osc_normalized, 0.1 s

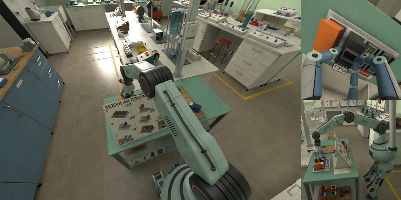R 633 149 80, 1 10 -99, -2 -99 -10, 27, tips 0 -32 146, 6 15 140, -6 15 140. Base. Camera 43 183 728, 60 -22 -77, -35 -94 0

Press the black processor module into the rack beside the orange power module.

[0.000, 0.000, -0.021, 0.000, 0.000, 0.000, 0.83, 0.000, 0.000, 0.000, 0.000, 0.000, 0.000, 0.000, 0.000, 0.000, 0.000, 0.000, 0.000]
